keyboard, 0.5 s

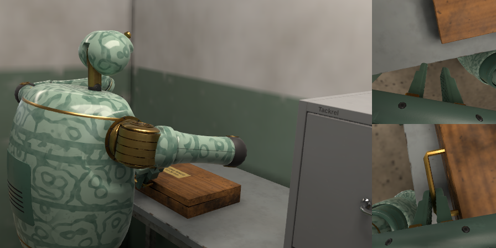R -135 580 1485, -29 86 42, 77 -6 64, 9. L -316 466 1720, 0 100 0, 24 0 -97, 24. Base. Camera 1474, 1 23 97, 100 -5 0

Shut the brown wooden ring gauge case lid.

R> r2 s1 x1
